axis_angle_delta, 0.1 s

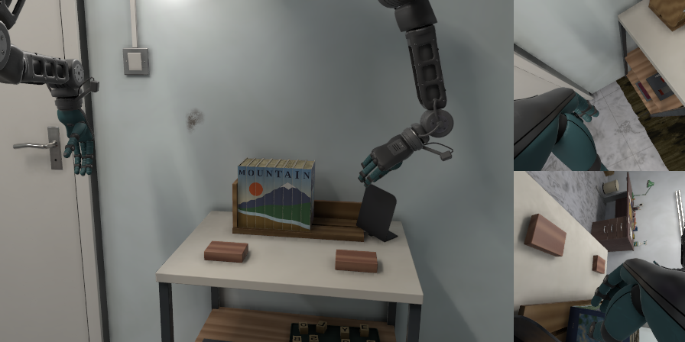R 104 -519 184, 62 27 -73, -45 89 -5, 22, tips 15 28 125, 24 65 125, 6 65 126, -10 40 66. L 171 241 246, -55 11 -83, -80 23 56, 96, tips 15 12 123, 21 -106 124, 4 -106 125, -13 -107 122. Base. Camera -1108 6 507, 96 -17 -23, -17 -98 0

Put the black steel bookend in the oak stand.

right position: 0.0 0.1 0.0; gripper: 2.2; thumb: 0.0 -0.1 -0.1; index: 0.0 0.0 0.0; middle: 0.0 0.0 0.0; ring: 0.0 0.0 -0.1
left position: 0.0 0.1 0.0; rotation: 0.96 0.13 -0.25 0.1; thumb: 0.0 0.0 0.0; ring: 0.0 0.0 0.0
base: -1.6 -4.2 0.0
